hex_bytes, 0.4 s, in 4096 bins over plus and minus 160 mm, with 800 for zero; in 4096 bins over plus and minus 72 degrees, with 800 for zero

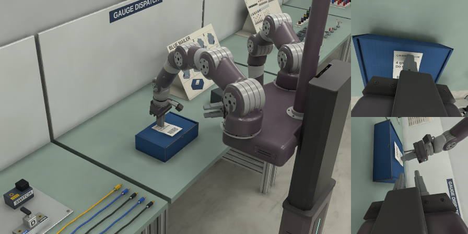R 153 1034 1714, -99 9 -13, -10 -100 1, 28. L -48 1085 1693, -2 98 19, 61 -14 78, 0. Base. Camera 1174, 1 53 85, 100 -2 0

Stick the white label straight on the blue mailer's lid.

7F77FA7FB800800800B2D6B281F75B8627A37F5FFF800800800
